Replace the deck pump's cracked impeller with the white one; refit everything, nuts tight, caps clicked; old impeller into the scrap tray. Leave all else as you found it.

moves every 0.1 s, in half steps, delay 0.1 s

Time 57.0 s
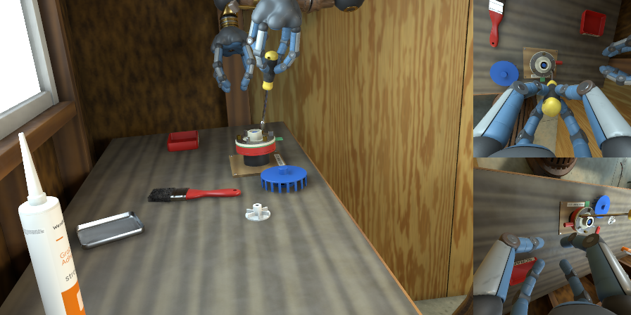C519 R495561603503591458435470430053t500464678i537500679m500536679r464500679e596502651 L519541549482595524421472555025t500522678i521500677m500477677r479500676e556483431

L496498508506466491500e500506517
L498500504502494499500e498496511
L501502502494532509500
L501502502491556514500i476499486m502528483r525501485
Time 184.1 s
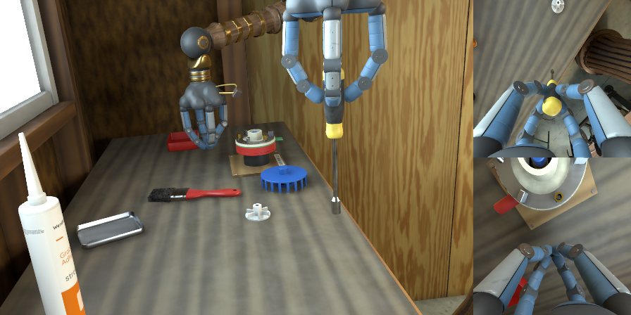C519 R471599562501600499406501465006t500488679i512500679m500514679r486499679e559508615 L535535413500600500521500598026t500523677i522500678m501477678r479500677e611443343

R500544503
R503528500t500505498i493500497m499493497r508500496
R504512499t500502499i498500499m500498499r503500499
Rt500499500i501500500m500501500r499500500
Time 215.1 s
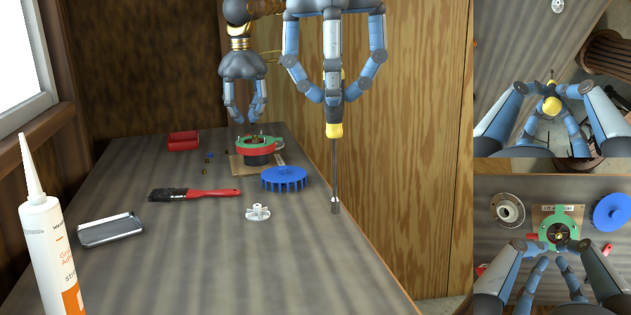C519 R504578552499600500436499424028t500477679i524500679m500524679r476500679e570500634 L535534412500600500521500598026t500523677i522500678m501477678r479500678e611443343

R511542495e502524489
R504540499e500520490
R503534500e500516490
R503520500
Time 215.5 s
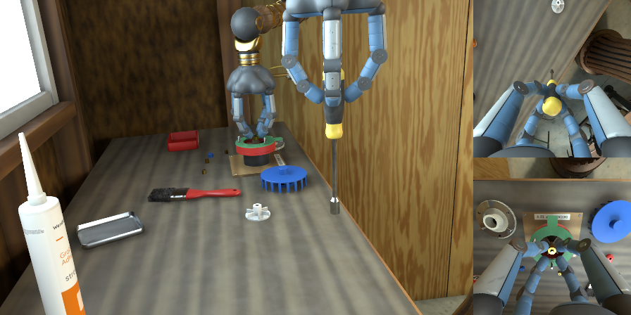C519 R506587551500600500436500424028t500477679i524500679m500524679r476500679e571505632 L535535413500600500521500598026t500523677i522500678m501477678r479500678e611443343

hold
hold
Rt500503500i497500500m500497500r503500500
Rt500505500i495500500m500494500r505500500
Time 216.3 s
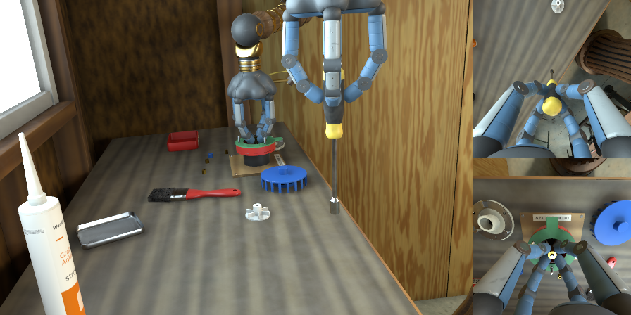C519 R506589551500600500436500423015t500483680i518500680m500518680r483500680e571505632 L535535413500600500521500598026t500523677i522500678m501477678r479500678e611443343

Rt500505496i492500495m500491494r509500494
Rt500509494i487500492m500486491r514500491
Rt500510494i486500492m500485491r515500491
Rr514500492
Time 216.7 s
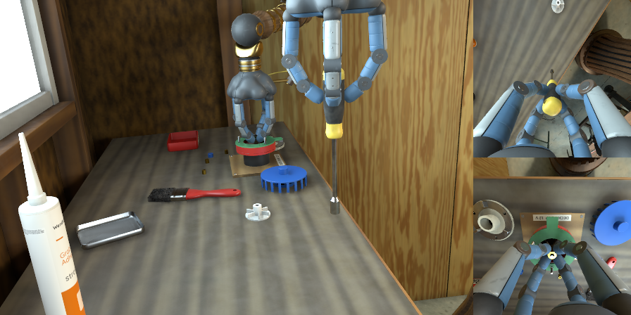C519 R506589551500600500436500423013t500484678i517500678m500516678r484500678e571505632 L535535413500600500521500598026t500523677i522500678m501477678r479500678e611443343

Rm500486492
hold
hold
R503482500
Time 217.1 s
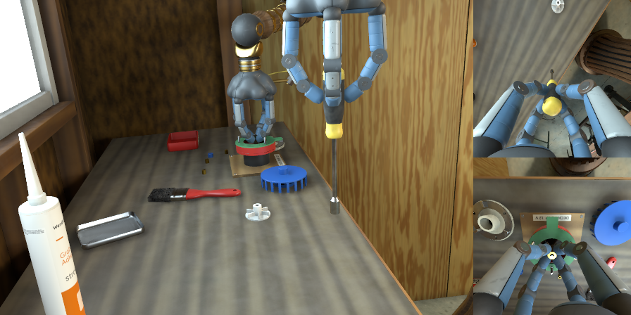C519 R506589551500600500436500423012t500484678i516501678m499516678r484499678e571505632 L535535413500600500521500598026t500523677i522500678m501477678r479500678e611443343

R503466500
R503458500i487497493m503486492r514503492
R500456503
R484456512
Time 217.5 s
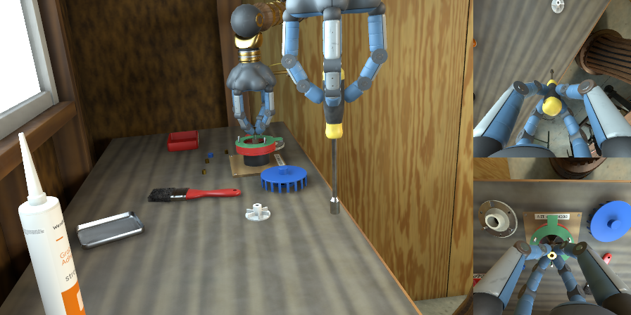C519 R506581551500600500436500423012t500484678i516501678m499516678r484499678e571502633 L535535413500600500521500598026t500523677i522500678m501477678r479500678e611443343

R464462526t500507496i490497494m502489494r511502494e486472501
R445480540i490498495r510502495e483474497
R429500552e483486490
R419518559m502490494e480494483
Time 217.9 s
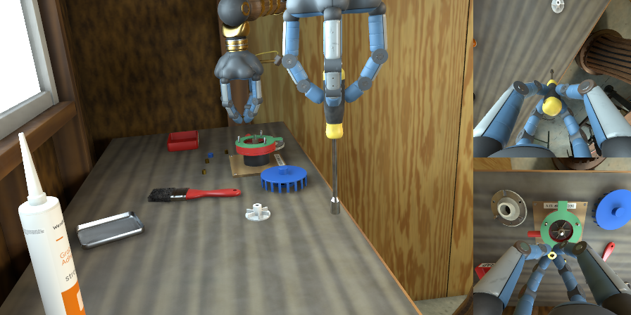C519 R494576559500600500436500423012t500484678i516500678m500516678r484500678e568497633 L535535412500600500521500598026t500523677i522500678m501477678r479500678e611443343

R416530561t500508496i489498494m502489494r511502494
R420542561t500509495i487498492m502487493r513502493
R429550555t500510494i485498491m501485491r514501492
R448552541t500511494m501484491r515501491
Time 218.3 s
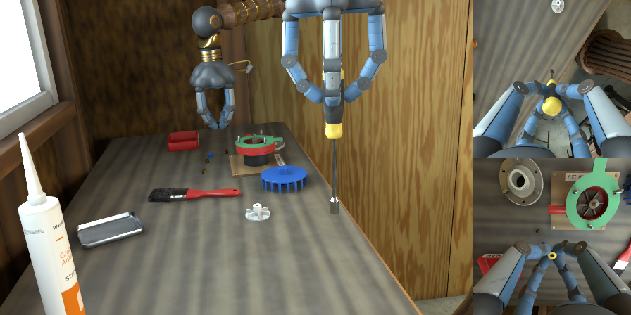C519 R476585572501600499436500423012t500484678i516499678m500516678r485500678e564498628 L535535413500600500521500598026t500523677i522500678m501477678r479500678e611443343

R468546524i485499491
R488528511
R498508501e493500490
Rt500508495i488499493m502487493r512501493
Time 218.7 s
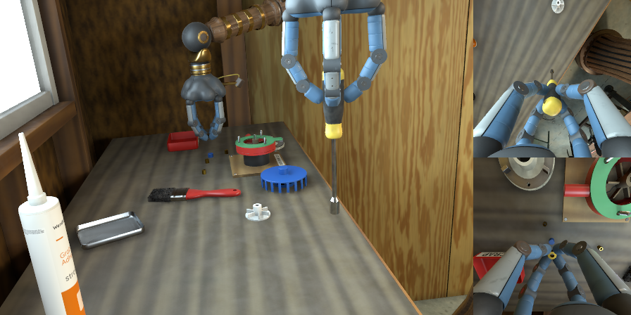C519 R472592576500600500436500423011t500484678i516500678m500516678r485500678e562501625 L535535413500600500521500598026t500523677i522500678m501477678r479500678e611443343

Rt500507497i490499495m502490495r509501495
hold
Rt500507496
Rm501489494
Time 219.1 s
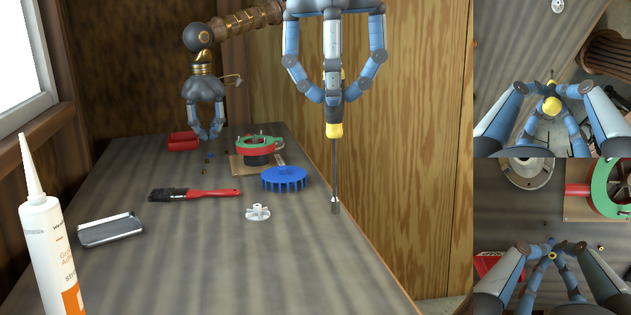C519 R472592576500600500436500423012t500484678i516499678m500516678r485500678e562500625 L535535413500600500521500598026t500523677i522500678m501477678r479500678e611443343

hold
R504498499
hold
hold
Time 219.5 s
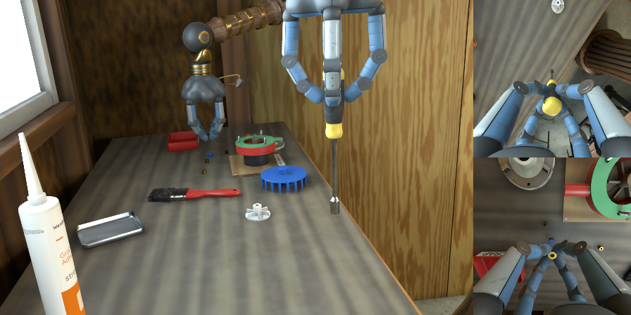C519 R472592576500600500436500423012t500484678i516499678m500516678r485500678e562500625 L535535413500600500521500598026t500523677i522500678m501477678r479500678e611443343

hold
R503514500 Lt501484490i484497492r516501491
R503530500
R503538500
R501536502
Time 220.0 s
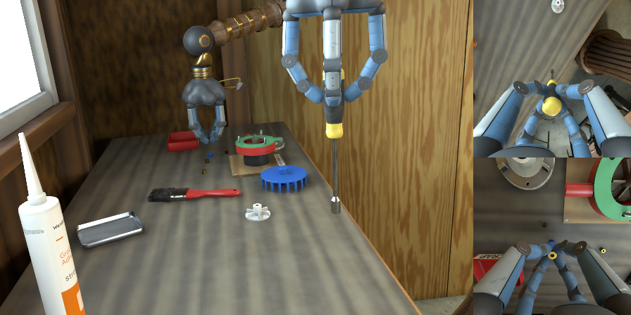C519 R472597576500600500436500423012t500484678i516499678m500516678r485500678e563503623 L535535413500600500521500598026t500523677i522500678m501477678r479500677e611443343

R503536500i489500494r509500495
R504530499t500505498i492500496m501492496r507500497 Lt501484491
R503516500t500502499i497500499m500497499r502500499e493504488
Rt500499500i501500500m500501500r499500500
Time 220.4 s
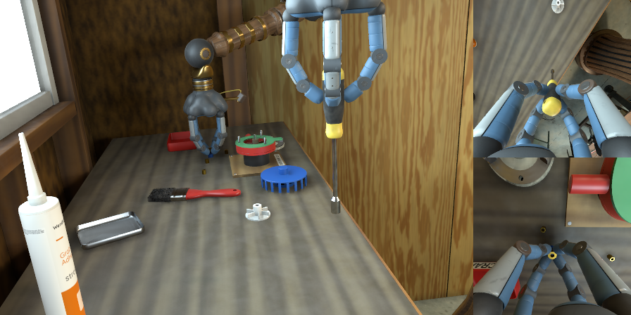C519 R472605576500600500436500424013t500484678i516500678m500516678r484500678e563506621 L535535413500600500521500598026t500523677i522500678m501477678r479500677e611443343

Ri501500500m500501500
Rt500498499i502500499m500502499r499500499
R502498499t500498499i502500499m500502499r498500499
Rt500496500i504500500m500504500r496500500
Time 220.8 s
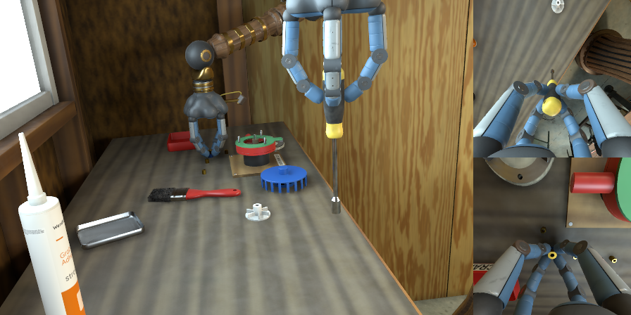C519 R472605576500600500436500423017t500482678i519500678m500518678r483500678e563506621 L535535413500600500521500598026t500523677i522500678m501477678r479500677e611443343

Rm500504501r495500501
Rt500497501i503500501m500504501
Rt500498501i502500501r497500501
hold
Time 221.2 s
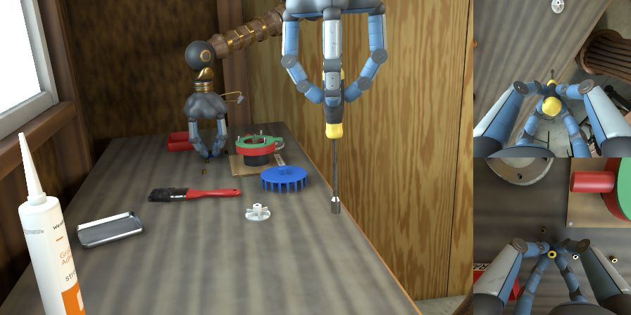C519 R472605576500600500436500423026t500477679i523500679m500523679r477500679e563506621 L535535413500600500521500598026t500523677i522500678m501477678r479500677e611443343

hold
R503480500t500499500i501500500 Lt501484492
R504462499t500500501i500501500m500499500r501500500 Lt501484492
R508446497t500501500i499500500 Lt501484491
R514438492t500501500
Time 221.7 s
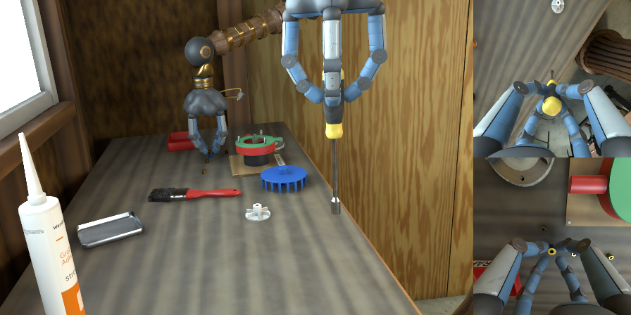C519 R472600576500600500436500423026t500477679i523500679m500523679r477500679e563503624 L535535413500600500521500598026t500523678i522500678m501477678r479500677e611443343

R529428482e503470520
R544424468e506466525
R559430459r499500500e507472522
R569440452i501500500
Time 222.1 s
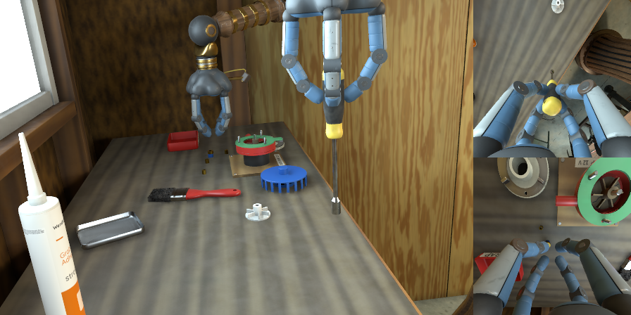C519 R477586572499600500436499424025t500478679i522500679m500522679r478500679e565498629 L535535413500600500521500598026t500523677i522500678m501477678r479500677e611443343

R577454446
R581468441
R583486441
R580502444e505516496
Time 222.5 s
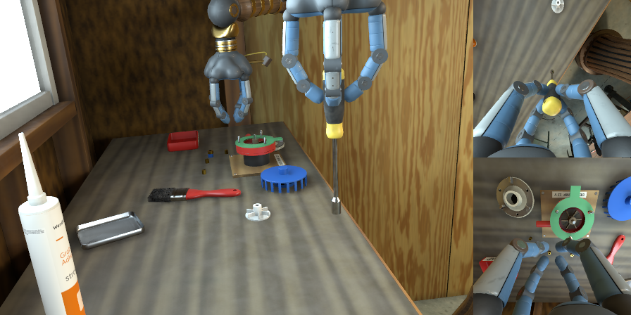C519 R495575559499600500436499424025t500478679i523500679m500522679r477500679e569497634 L535535413500600500521500598026t500523677i522500678m501477678r479500677e611443343

R561526458e501520492
R536544474e502526489 Lt501484491r515501492
R516548488 Lt501484490
R506544498 Lt501484490
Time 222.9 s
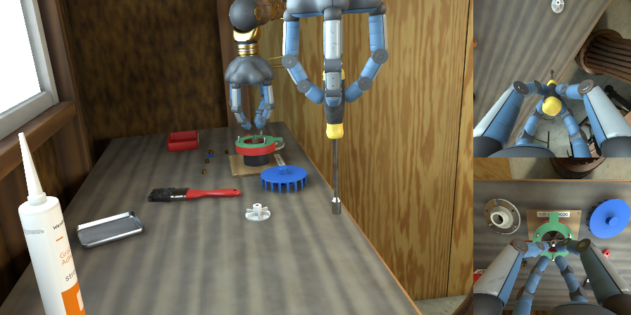C519 R506582551499600500436500423025t500478679i523500679m500522679r477500679e571502633 L535535412500600500521500598026t500523677i522500678m501477678r479500677e611443343

R503540500 Lt501484491
R503534500 Lt501484491
R503520500 Lt501485491
Lt501484491
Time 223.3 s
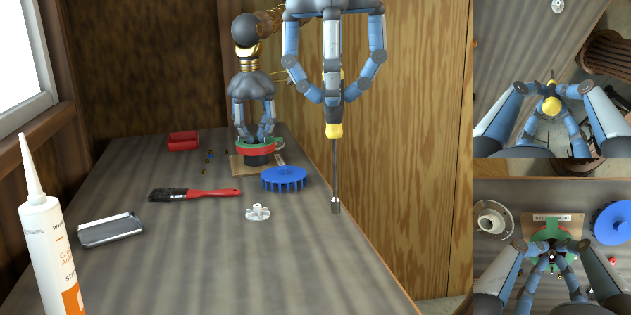C519 R506590551500600500436500423024t500478679i523500679m500522679r477500679e572506632 L535535413500600500521500598026t500523677i522500678m501477678r479500677e611443343

Rt500502500i497500500m500498500r503500500 Lt501484491r515502492
Rt500505500i495500500m500495500r505500500 Lt501484491i483497491
Lt501484491
Rt500504500i494500500m500495500r505500500 Lt501484491m500524485
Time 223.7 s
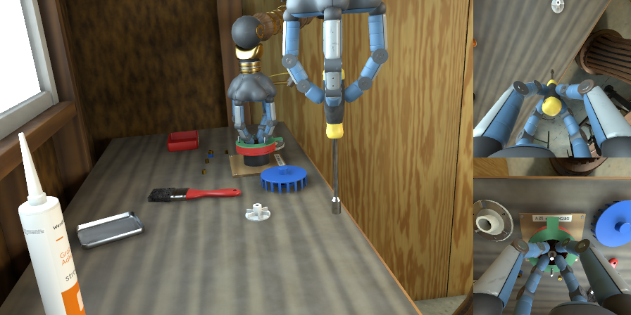C519 R506590551500600500436500423018t500482679i521500679m500519679r480500679e572506632 L535535412500600500521500598026t500523677i522500678m501477678r479500677e611443343

Rt500499500i494500499m500495500r506500500 Lt501484491
Rt500502499i495500497m500496498r504500498 Lt501484491
Rt500508495i490500493m500489493r511501493 Lt501484491
Rt500514492i483500489m500483489r518502488 Lt501484491
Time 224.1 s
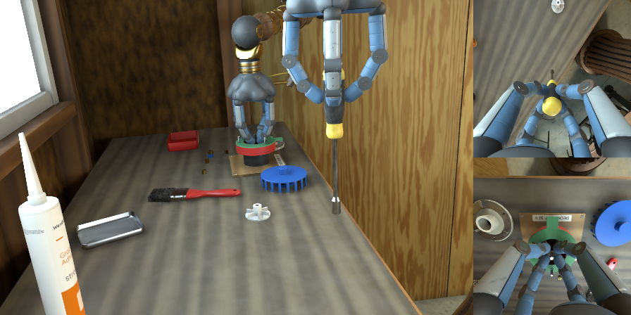C519 R506590551500600500436500423014t500482679i517500679m500516679r483499679e572506632 L535535412500600500521500598026t500523677i522500678m501477678r479500677e611443343

Rt500514492i482499489m500481488r519501488 Lt501484491
Ri483499490m499482489r518501489 Lt501484491
Rt500512493 Lt501485491
Lt501485491
Lt501484491
R503494500 Lt501484491r515501492
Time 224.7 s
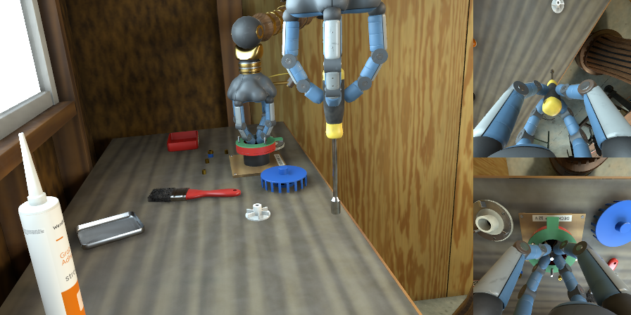C519 R506590551500600500436500423012t500484678i516501678m500516678r484499678e572506632 L535535413500600500521500598026t500523677i522500678m500477678r479500677e611443343

R503474500 Lt501484491
R503452500 Lt501484491
R503438500e488468507 Lt501484491
R500436503e486466505 Lt501484491
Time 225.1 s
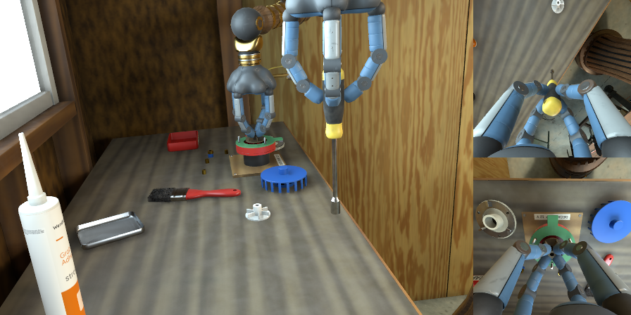C519 R506582551500600500436500423012t500484678i516500678m500516678r484499678e571502633 L535535413500600500521500598026t500523677i522500678m500477678r479500677e611443343

R488446514t500513493i484498490m498482489e489470505 Lt501484491
R476460528500500503500e495476506 Lt501484491
R460474547501500504500e499478508 Lt501484491
R449484559501500504500 Lt501484491
